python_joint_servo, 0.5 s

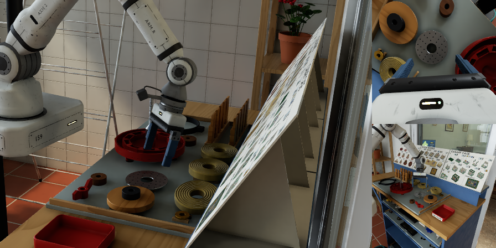R joints -3 35 105 -15 50 -38, 551 -23 95, -16 -21 -96, -79 62 0, 110. Torso joints 549. Base. Camera 1111 -1098 604, -39 86 -33, 90 43 6
arm.servo_j([-0.045, 0.619, 1.835, -0.266, 0.880, -0.671])
arm.gripper.move(0.110)
torso.move(0.549)
base.move(0.000, 0.000, 0.000)

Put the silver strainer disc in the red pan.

arm.servo_j([-0.047, 0.686, 1.827, -0.297, 0.823, -0.661])
